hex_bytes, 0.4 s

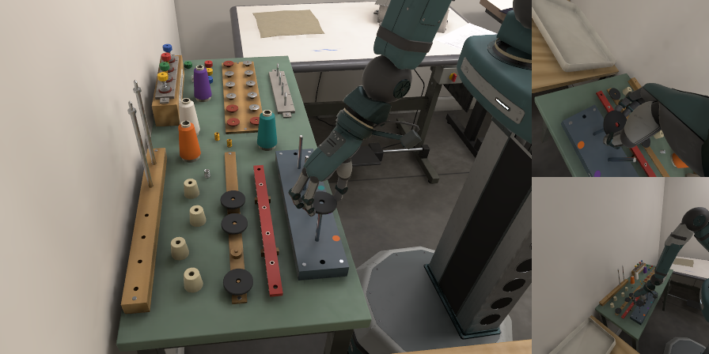R 106 539 535, 4 100 1, -89 4 -45, 48, tips 15 16 126, 24 78 125, 3 80 125. Base. Camera 1513, 0 67 74, 100 0 0

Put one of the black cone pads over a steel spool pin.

80A80585483E7FE81FA8B800800800800800800800800800800800800
